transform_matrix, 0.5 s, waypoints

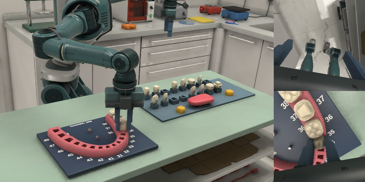R 202 -699 52, 0 0 -100, 100 6 0, 23. L 454 112 159, 0 0 -100, 0 -100 0, 110. Base. Camera 156 -1611 560, 8 92 -39, 100 -7 5
right matrix: -0.059 0.998 0.005 0.202 0.998 0.059 -0.004 -0.699 -0.005 0.004 -1.000 0.052; gripper: 0.023
left matrix: 1.000 0.000 0.001 0.454 0.000 -1.000 -0.001 0.112 0.001 0.001 -1.000 0.159; gripper: 0.110
base: 0.000 0.000 0.000

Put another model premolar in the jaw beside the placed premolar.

right matrix: -0.049 0.999 -0.007 0.202 0.999 0.049 0.002 -0.698 0.002 -0.006 -1.000 0.057; gripper: 0.038
left matrix: 1.000 0.000 0.001 0.454 0.000 -1.000 0.000 0.112 0.001 0.000 -1.000 0.159
base: -0.001 0.000 -0.001
